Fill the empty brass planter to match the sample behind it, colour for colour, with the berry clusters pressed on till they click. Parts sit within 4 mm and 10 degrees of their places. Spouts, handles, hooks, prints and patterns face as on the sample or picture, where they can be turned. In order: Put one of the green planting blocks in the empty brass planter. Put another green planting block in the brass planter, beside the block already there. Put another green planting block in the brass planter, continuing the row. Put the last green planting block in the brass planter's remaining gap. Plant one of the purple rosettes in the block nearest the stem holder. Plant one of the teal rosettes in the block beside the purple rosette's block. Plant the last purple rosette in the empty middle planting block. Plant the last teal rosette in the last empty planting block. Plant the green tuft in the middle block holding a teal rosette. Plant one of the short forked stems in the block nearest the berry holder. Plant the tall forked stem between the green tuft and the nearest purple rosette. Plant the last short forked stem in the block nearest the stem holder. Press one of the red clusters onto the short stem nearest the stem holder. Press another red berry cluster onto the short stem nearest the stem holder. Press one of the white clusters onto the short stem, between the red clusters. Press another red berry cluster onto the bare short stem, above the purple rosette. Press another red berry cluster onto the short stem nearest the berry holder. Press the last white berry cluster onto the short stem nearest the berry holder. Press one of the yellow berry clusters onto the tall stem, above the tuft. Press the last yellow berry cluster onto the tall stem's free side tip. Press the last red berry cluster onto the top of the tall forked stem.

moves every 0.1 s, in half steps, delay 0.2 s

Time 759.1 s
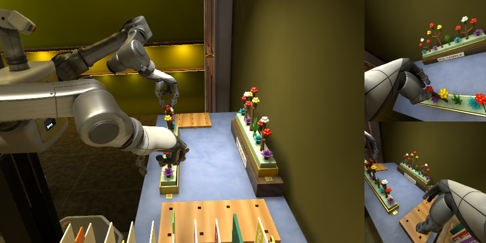C525 R482589384494594533592492539068t512509634i526593636m507593635r489543571e378530335 L482590487501600500414501449016t516466635i525435636m507434636r489456571e449528562

Lt500498499i500502499m500501499
Lt501494498i500502498m500502498r500500498
L498502502500502500500r500500497
L498504502500506500500t500495499i499502499m500503499r500500497
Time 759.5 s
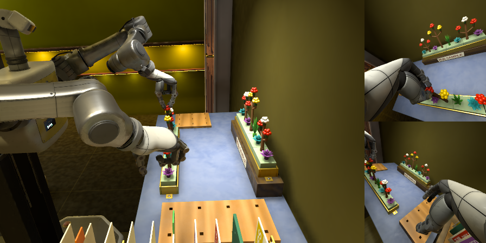C525 R482589384494594533592492539068t512509634i526593636m507593635r489543571e378530335 L482590487501600500414501449010t516466634i526442635m507438636r489456571e449528562

L498510502500508500500t500495499i499502500r500500497e500502504
L498516502r500500497
L498524502r500499497
L498528504
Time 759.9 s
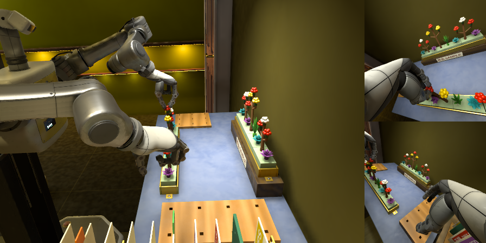C525 R481589385494594533592492539068t512509634i526593636m507593635r489543571e378530336 L482590487501600500412501452008t516465634i525443635m507438635r489456567e448527563

L500530504
L500530506
hold
hold
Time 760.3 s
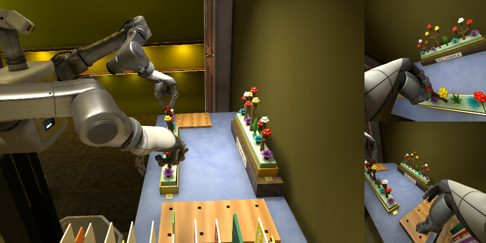C525 R481589384494594533592492539068t512509634i526593636m507593635r489543571e379529336 L482591486502600499412501452009t516464634i525443635m507436636r489455565e449528563

L498518504
L498508504t501488497i499505498m499508496
L498500504t501485496i499506498m499509496
L498494504500502500500t501489497i499505498m499507497
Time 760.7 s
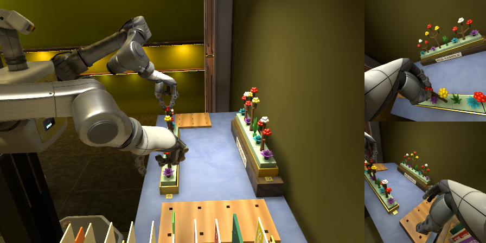C525 R481589384494594533592492539068t512509634i526593636m507593635r489543571e379530336 L482591486501600499412501452009t516464634i525443635m507437636r489455565e449528563

L496492504t500497499i499502499m500502499
Lt500502500i499500500m501500500
Li500499500m501498500
Lt500502500i500498500
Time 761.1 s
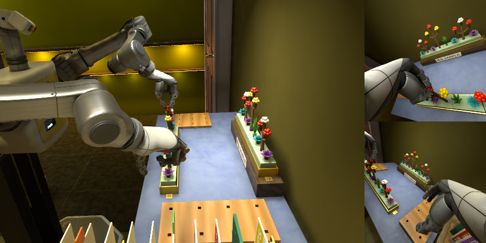C525 R482589385494594533592492539068t512509634i526593636m507593635r489543571e378530336 L482590487501600499412500453007t516463634i525443635m506437636r489455565e448527563

Lt500503500i500496500m500497500r500500501
Lt499506501i500489501m500494500r500501503
Lt499504501r500501505
Lt500502500
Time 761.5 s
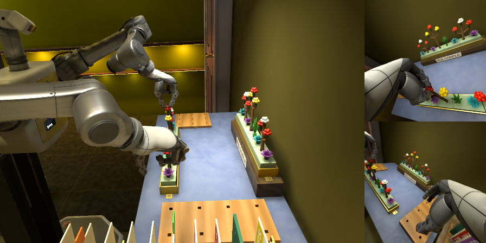C525 R482589384494594533592492539068t512509634i526593636m507593635r489543571e378530335 L482590487501600500412501453014t516467634i525440635m507434636r489455565e448527563

Lt500499500r500500503
Li500499500m500500499
hold
hold
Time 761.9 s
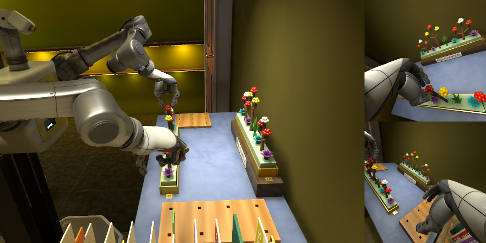C525 R482589384494594533592492539068t512509634i526593636m507593635r489543571e378530335 L482590487501600500412501453023t515469634i525431636m507430635r489456571e448527563

L498494502
L498490502
L498482506500502500500
L498476514500504500500t500501500i500498500m500499500
L498476538496510500500t499505500i500495500m500495501
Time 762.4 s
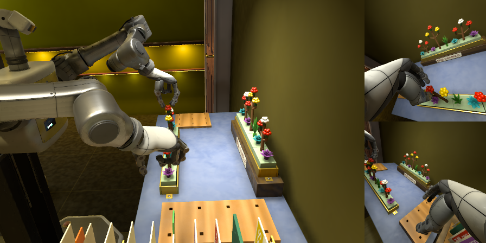C525 R482589384494594533592492539068t512509634i526593636m507593635r489543571e378530335 L482588487501600500411501454022t515469634i525431636m507430635r489456571e448526564

L498480564492518498500t499508500i500492500m500492501
L498488590490524498500t498510500i500490500m500490500
L498494604490528498500t498510500i500489500m500490500e440524630
L500500610488530498500t498511500i500489500m500490500e422528636
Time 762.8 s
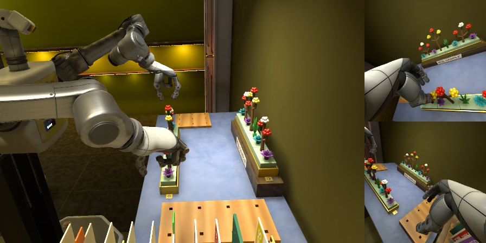C525 R482589384494594533592492539068t512509634i526593636m507593635r489543571e378530335 L482584496502600496407500462035t514475634i525424636m507423636r489456571e444526574

L500502608488530498500t498511500i500489500m499489500
L498504608488530498500t499509500i500492500m499491500
L498504608488532496500
L500506610488530496500
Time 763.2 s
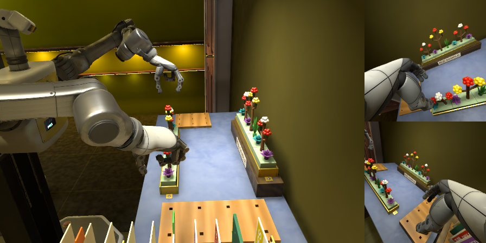C525 R482589385494594533592492539068t512509634i526593636m507593635r489543571e378530335 L482584520501599487401499486066t512490635i525408636m507408636r489456571e423534608

L500508610488530498500
L500508608488530498500
L502508608488530496500e400500542
L500508608488532496500
